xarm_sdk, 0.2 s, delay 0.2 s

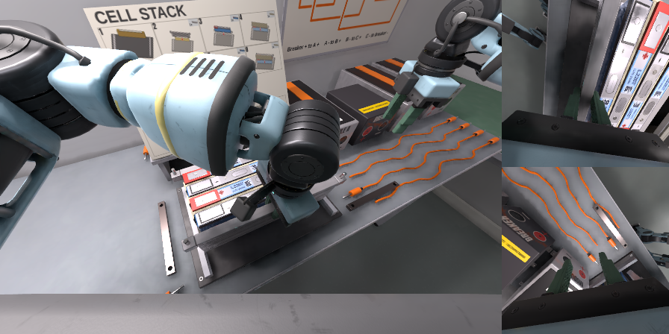R 565 -362 187, 1 0 -100, -100 7 -1, 50. L 361 -48 118, 13 6 -99, 90 41 14, 20. Base. Head 0 50. Camera 185 0 460, 64 0 -77, 0 -100 0
right.set_servo_cartesian([564.8, -362.0, 187.3, -179.5, 0.0, -94.0])
right.set_gripper_position(385)
left.set_servo_cartesian([361.2, -47.8, 117.5, 171.7, -0.3, 114.7])
left.set_gripper_position(153)
base.move(0.0, 0.0, 0.0)
head.move(0.0, 50.0)

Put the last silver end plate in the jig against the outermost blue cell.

right.set_servo_cartesian([564.4, -362.0, 187.4, -179.4, 0.0, -94.0])
left.set_servo_cartesian([370.8, -44.9, 98.4, 170.9, 0.1, 114.7])
left.set_gripper_position(8)
base.move(0.0, -0.2, 0.0)
